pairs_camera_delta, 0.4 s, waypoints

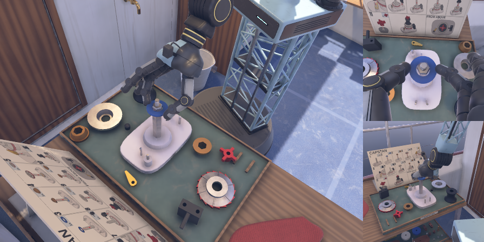R -61 -43 684, -47 85 24, -78 -53 34, 49, tips 0 -38 176, 30 94 176, 0 34 178, -30 94 176. Camera 699, 7 -61 -79

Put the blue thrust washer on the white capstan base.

position x=-3 y=+30 z=+39 grip=-15 thumb thumb_x=+0 thumb_y=+7 thumb_z=-1 index index_x=+0 index_y=+0 index_z=+0 middle middle_x=+0 middle_y=-10 middle_z=-2 ring ring_x=+0 ring_y=+0 ring_z=+0
